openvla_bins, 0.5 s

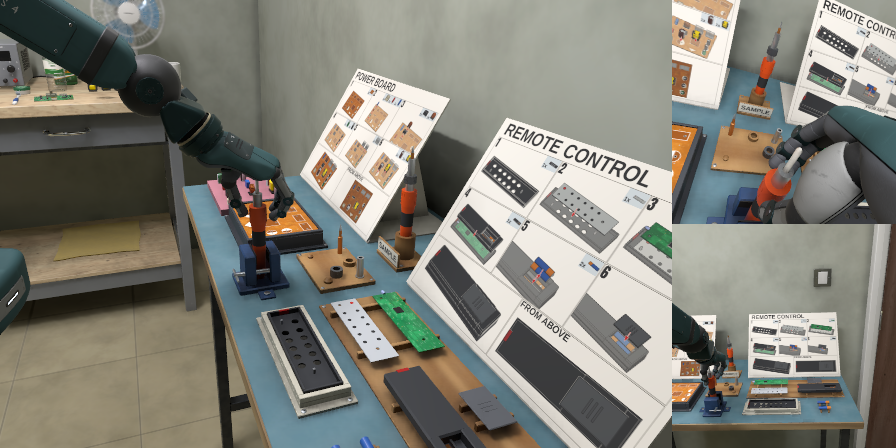R -117 -23 801, 1 74 68, 100 6 -7, 31, tips 11 23 124, 25 67 125, 7 71 125. Base. Camera 431, 2 -92 -40

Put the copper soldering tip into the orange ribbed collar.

128 106 119 109 106 117 92 129 129 128 128 127 129 128 127 129 128 128 128
